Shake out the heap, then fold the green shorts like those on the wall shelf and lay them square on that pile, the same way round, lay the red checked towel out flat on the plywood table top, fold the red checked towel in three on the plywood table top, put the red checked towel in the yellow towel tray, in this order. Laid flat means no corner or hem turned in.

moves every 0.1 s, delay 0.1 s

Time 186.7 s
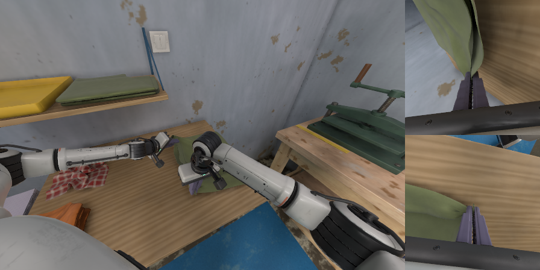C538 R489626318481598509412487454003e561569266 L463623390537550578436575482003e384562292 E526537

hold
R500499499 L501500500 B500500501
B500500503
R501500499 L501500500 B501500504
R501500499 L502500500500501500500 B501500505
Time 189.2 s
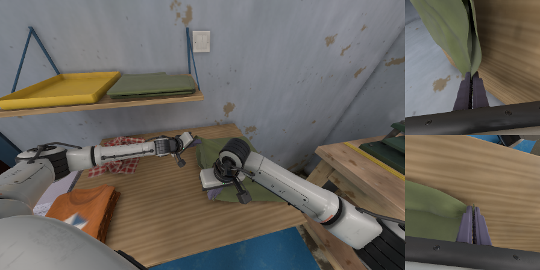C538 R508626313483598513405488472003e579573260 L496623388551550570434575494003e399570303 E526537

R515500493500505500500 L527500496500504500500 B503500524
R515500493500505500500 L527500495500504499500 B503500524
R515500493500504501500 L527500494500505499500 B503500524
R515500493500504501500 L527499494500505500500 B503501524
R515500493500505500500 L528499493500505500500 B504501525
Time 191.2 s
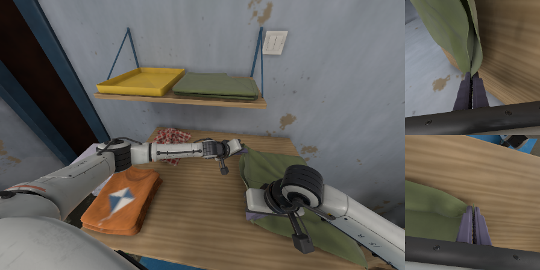C538 R539626296489598518401487506003e605577239 L553622371572550548436575517003e435574315 E526537

R510500491500504500500 L520499489500504500500 B502500517
R510500491500503500500 L519499489500504500500 B502500516
R510500492500503500500 L519500489500503500500 B502500515
R508500492500504501500 L517500490500503500500 B502500515
R507500492500503500500 L515500490500503500500 B502500514
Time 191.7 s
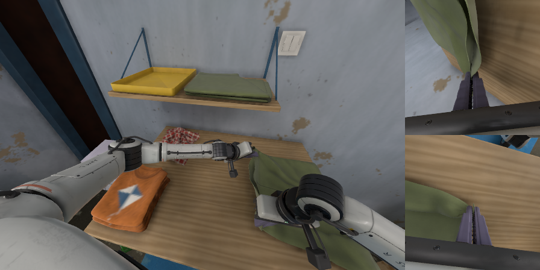C538 R546626291490598519402487514003e610577232 L566622364575550542437575522003e444574316 E526537

R507500493500503500500 L514500491500503500500 B502500512
R507500494 L514500491500503500500 B501500511
R507500494500502500500 L513500492500502499500 B501500510
R505500494500502500500 L511500492500502499500 B501500509
R504500495500502500500 L509500493500502500500 B501500508
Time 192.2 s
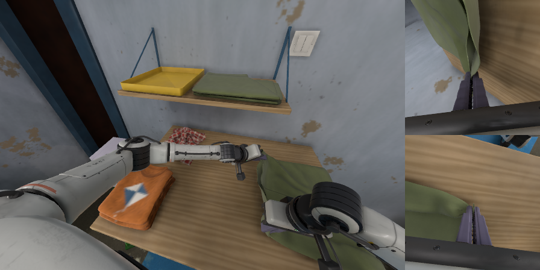C538 R550626287491598519403487519003e613577228 L574622360578550538439575526003e450573316 E526537

R505500496499502500500 L509500494500502500500 B501500506
R504500496499502500500 L508500495 B501500505
R503500497500502500500 L507499496500501500500 B501500504
R502500497 L505499496
R502500498 L504499497500501500500 B500500501
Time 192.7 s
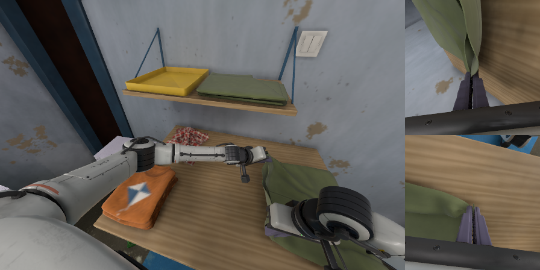C538 R552626285492598519403487523003e614577225 L578622356579550536440575528003e453573316 E526537

R502500499 L503500498
R501499499 L502500499
R501499499500501500500 L502501498500501500500
hold
hold
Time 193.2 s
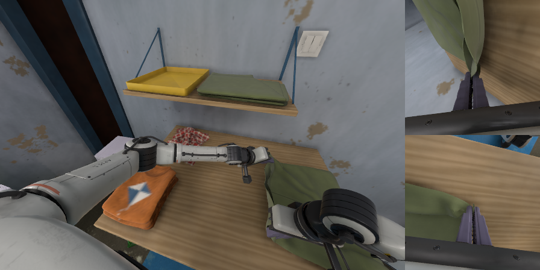C538 R553626284492598519404488523003e615576224 L580622355579550535440575529003e454572316 E526537

R500499500 L500500500
hold
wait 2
E487502
E461507
E429513
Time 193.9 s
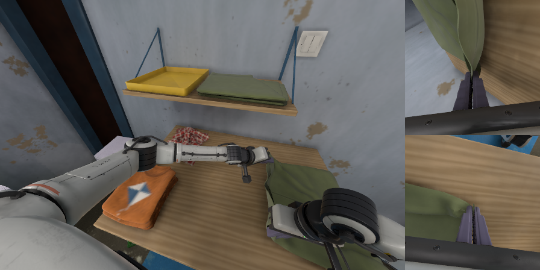C538 R552626284492598519403488523003e615576226 L579622356579550535440575528003e454572315 E525537

E406517
E399518
E414516
E445510
hold
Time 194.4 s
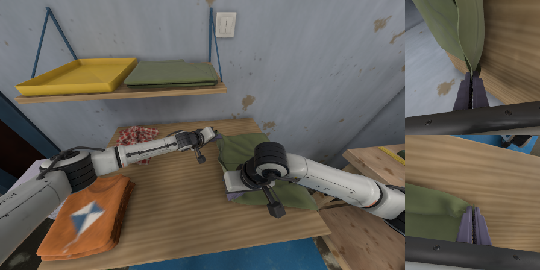C543 R521624302484598514403488479003e603574276 L514620378556550566434575500003e419570287 E500542

hold
hold
hold
hold
hold
R495501498 L495500499
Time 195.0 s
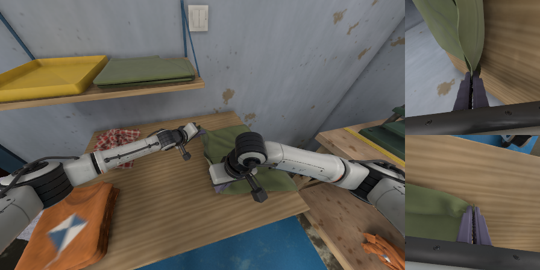C544 R514623304483598512405488470003e598574285 L500620379550550571434575493003e414570279 E494543

R490502497 L490501497499499499500
R485502495500501498500 L484501495498497498500
R481502494500501497500 L480502494497496497500
R477503492500501497500 L476502494497495496500
R474504491500501497500 L473502493496495496500
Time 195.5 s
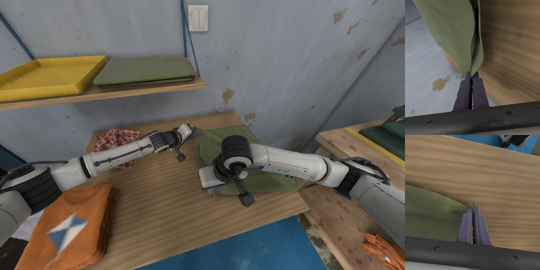C544 R507625301487598512405491471003e590576288 L492620376548551572437577488003e408571277 E494543

R472504491501501497500 L471503491496495496500
R471504491501502497500e464498511 L469502492496494496500
R471503490500502497500e464491513 L469503492496494496500
R472504490500501497500e464492510 L470503492496494496500
R472505490499501497500e464490509 L470503492496494496500
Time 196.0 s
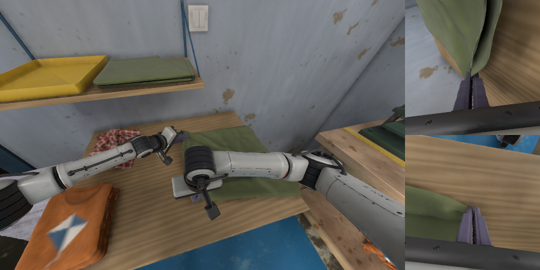C544 R491627296494599513404497474003e571576294 L476622371544552573445580476003e397571269 E494543

R472504491499501496500e462490506 L470504492496494496500
R472505490498501495500e460491503 L470506492496493495500
R472506490497501494500e460487502 L470506492495492495500
R473505490496500494500e460488499 L471506492495492495500
R474505491496500494500 L471506494495492495500
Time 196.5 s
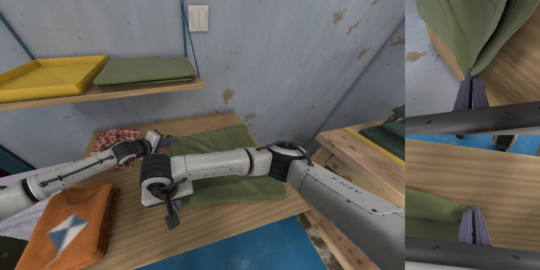C544 R476630291504599509403507475003e549570297 L460625367539555574456582462003e388571260 E494543

R477505491496500495500 L475506494495493495500
R480504492497500496500e472493494 L479505495496494496500
R484503494498500498500e477491496 L483504496498496498500
R488502496499500499500e485493497 L487503497499497499500
R494502498e493496499 L493501499499498499500
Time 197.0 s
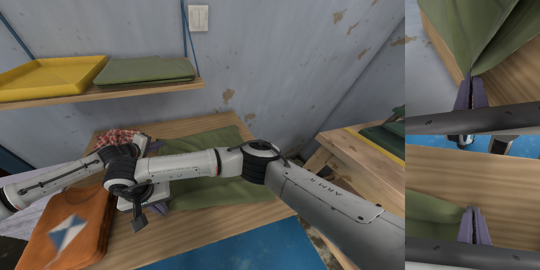C544 R465632287513599504404514475003e532566294 L448627364536557574467582453003e383571254 E494543

hold
hold
hold
hold
R500502500500501500519
hold
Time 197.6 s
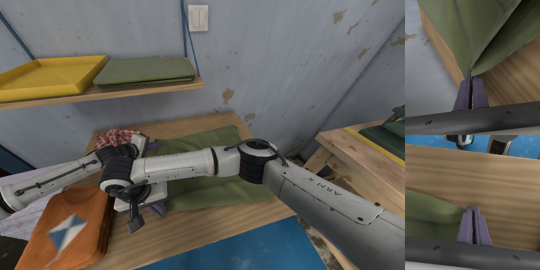C544 R464632286513599504404514475003e530565293 L447628363535557574468582452003e382570253 E494543

hold
hold
hold
hold
hold
hold
